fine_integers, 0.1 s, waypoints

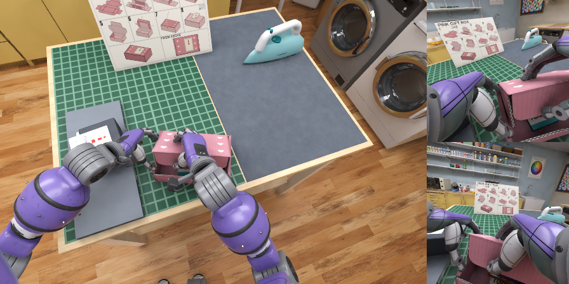R 481 -87 131, 26 45 -86, 96 -17 21, 57, tips 14 9 125, 21 79 125, 5 84 125, -12 86 121. L 506 -14 86, -7 -44 -90, -100 9 3, 82, tips 17 4 124, 25 -93 125, 6 -93 125, -10 -41 62. Base. Camera 222 -121 719, 43 -11 -90, -13 -99 6
48142,-8653,13120,-21555,-19045,-7610,5701,1428,923,12476,2104,7880,12514,467,8368,12524,-1191,8636,12121,50613,-1400,8622,18713,-20230,4012,8161,1662,356,12374,2499,-9315,12530,624,-9295,12531,-982,-4111,6204,0,0,0

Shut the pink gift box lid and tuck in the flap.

48065,-8619,11498,-22256,-19546,-7108,4177,1508,1939,12374,2104,7580,12514,374,7892,12523,-1217,8559,12131,50582,-1588,7465,18725,-20287,4062,6711,1462,-137,12415,2390,-9275,12543,620,-9253,12542,-983,-4011,6445,-9,20,-6
